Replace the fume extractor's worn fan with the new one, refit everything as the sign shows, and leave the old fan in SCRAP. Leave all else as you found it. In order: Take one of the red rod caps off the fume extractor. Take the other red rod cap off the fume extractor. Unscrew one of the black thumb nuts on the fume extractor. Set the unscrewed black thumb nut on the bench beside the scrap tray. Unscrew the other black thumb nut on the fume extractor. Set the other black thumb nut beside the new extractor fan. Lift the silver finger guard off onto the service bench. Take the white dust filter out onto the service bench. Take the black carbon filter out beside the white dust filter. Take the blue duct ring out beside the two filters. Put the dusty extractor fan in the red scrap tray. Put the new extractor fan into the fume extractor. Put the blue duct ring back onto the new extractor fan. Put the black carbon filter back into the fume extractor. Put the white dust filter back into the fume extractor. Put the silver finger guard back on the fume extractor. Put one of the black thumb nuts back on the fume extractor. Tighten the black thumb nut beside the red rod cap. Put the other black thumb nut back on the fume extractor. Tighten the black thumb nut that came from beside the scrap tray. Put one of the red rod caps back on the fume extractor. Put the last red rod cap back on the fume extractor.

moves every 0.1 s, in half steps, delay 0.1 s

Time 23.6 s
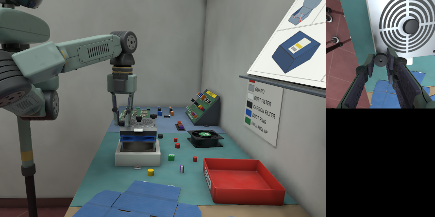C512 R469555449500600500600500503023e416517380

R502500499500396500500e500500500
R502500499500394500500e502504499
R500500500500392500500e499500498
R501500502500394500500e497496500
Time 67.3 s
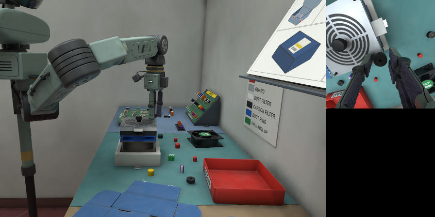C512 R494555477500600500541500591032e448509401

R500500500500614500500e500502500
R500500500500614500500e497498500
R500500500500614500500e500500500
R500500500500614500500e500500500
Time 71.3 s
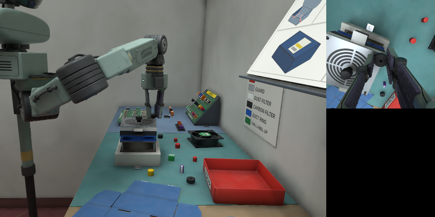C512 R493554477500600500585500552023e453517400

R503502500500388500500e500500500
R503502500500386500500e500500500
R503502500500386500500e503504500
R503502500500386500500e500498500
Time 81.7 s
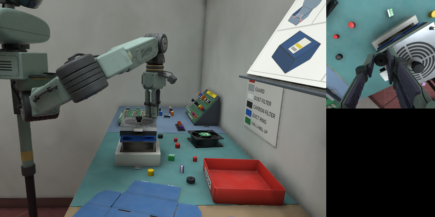C512 R493553477500600500461500408024e453517400

R502500499500390500500e500500500
R502500499500390500500e500500500
R502500499499390498500e499500498
R502502499499388498500e497496500
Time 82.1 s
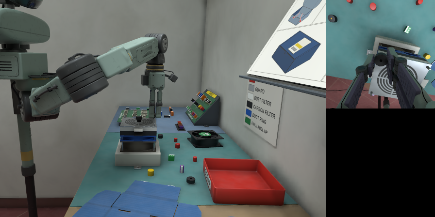C512 R493553478500600500539500408023e453517400

R502502499500390500500e499500498
R503502498500392500500e499500498
R503502498500388500500e502504499
R503502498500390500500e499500498
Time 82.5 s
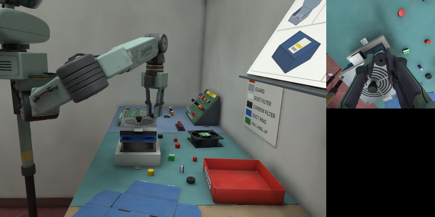C512 R493553478500600500593500464023e453517400

R503502498502392499500e499502498
R503502498502390499500e496496498
R504502499499390498500e503504500
R504502499499390498500e501500502
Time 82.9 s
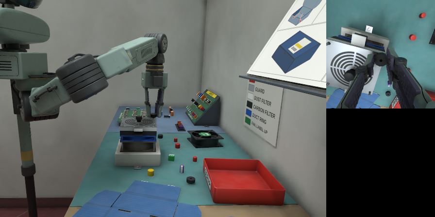C512 R493553477499600500590500543023e453517400

R504502499500390500500e497496500
R504502499502392499500e500500500
R503502500502392499500e497496500
R503502500500392497500e503506500
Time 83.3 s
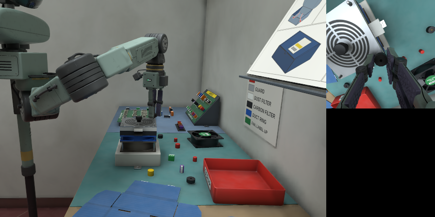C512 R493553477499600500532500595023e453517400

R503502500499390498500e501500502
R503502500500388500500e507510503
R503500500500396500500
R501496502502418499500
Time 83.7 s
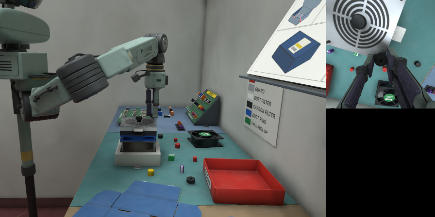C512 R493553477500600500455500589023e454518400

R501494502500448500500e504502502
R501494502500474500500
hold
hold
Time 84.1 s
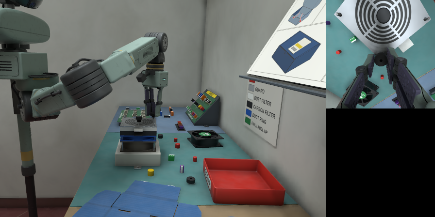C512 R493552477500600500421500562023e455520401

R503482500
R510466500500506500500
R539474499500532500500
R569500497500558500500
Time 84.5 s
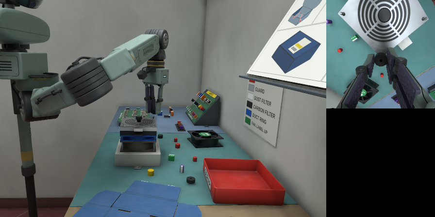C512 R494549477500600500422500563024e456518402

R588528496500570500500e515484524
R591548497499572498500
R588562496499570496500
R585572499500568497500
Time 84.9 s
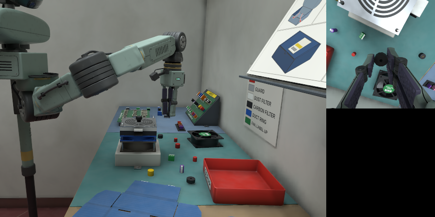C512 R511553477499600500458500591024e459515407

R582574498500566497500
R582576498499566498500
R572580498499558498500
R560586499500550497500
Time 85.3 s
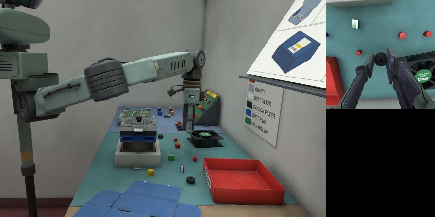C512 R528568476499600500505500600023e466520413

R536580499500530497500
R514568500
R501550502
R498532501
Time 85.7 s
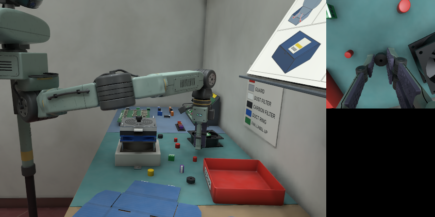C512 R537584476500600500529500596023e470527416

R499514498
hold
hold
R500506500500502500516
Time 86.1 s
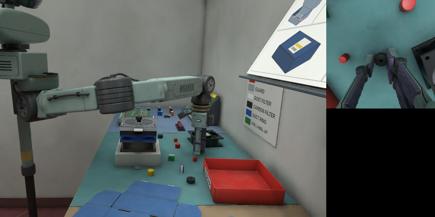C512 R537588476501600500529500596023e470529415

hold
hold
hold
hold
